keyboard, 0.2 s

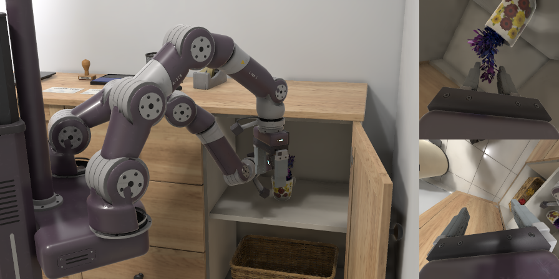R 143 513 1314, 0 100 0, -39 0 92, 94. L 192 615 1706, 57 12 81, -77 42 47, 39. Camera 1191, -1 30 95, 100 2 0

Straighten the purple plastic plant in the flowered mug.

L> f1 x1
